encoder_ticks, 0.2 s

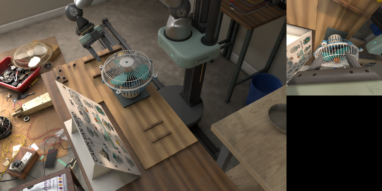R joints 23 34 30 94 19 74 59, 518 106 1039, -30 54 -79, -89 -47 2, 74. Torso joints 530. Base. Camera 744 1024 1797, -27 -60 -76, -89 45 -4
2308,2434,2387,3114,2265,2888,2722,74,530,0,0,2048

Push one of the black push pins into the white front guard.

2339,2437,2352,3136,2284,2814,2734,74,530,0,0,2048
